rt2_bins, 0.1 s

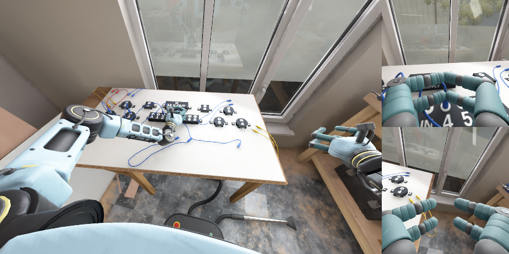R 492 -395 232, 93 0 -36, 11 -95 28, 26, tips 19 -21 109, 19 21 109, -19 21 109, -19 -21 109. L 652 194 93, 100 -2 -4, -2 -100 0, 0, tips 19 2 108, 19 -7 106, -19 -6 108, -19 7 108. Base. Head 12 50. Camera 125 14 589, 62 13 -77, 21 -98 0

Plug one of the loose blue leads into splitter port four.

0 127 128 128 128 128 128 197 128 128 128 128 128 128 128 128 128 128 128 128 128 128 128 128 128 128 255 128 128 128 128 128 128 128 128 128 128 128 128 128 128 128 128 128
